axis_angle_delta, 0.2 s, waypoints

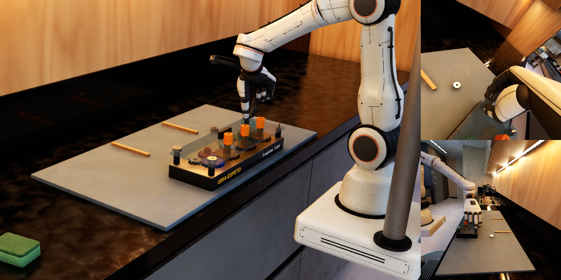R 555 -196 113, 3 -5 -100, 29 -96 6, 15, tips 21 49 175, 34 84 177, 9 85 178, -14 57 86, -30 57 78. Base. Camera -362 1471 736, 50 -79 -36, -83 -55 5

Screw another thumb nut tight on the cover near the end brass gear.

position: 0.2 -0.2 -0.1; rotation: -0.01 0.02 -1.00 23.5; gripper: 0.0; thumb: 0.4 3.1 -1.2; index: -0.3 -1.4 -0.5; middle: -0.1 -1.7 -0.7; ring: 0.0 0.1 -0.3; little: 0.0 0.1 -0.2
base: 0.0 0.0 0.0
